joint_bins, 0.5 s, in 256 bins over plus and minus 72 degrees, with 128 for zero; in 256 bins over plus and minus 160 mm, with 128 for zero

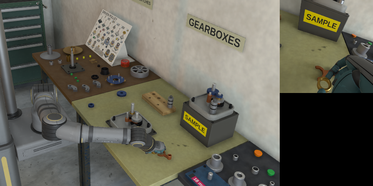R joints 107 86 84 81 -55 53 -11, 401 -383 33, 12 39 -91, 94 -34 -2, 13, tips 14 21 91, 14 56 92, 5 37 58. Torso joints 536. Base. Camera -259 -1198 947, 49 71 -51, 84 -54 6

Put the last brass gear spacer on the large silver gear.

131 116 136 159 129 124 146 36 128 128 128 128 128 128 128 128 128 132 128 128 128
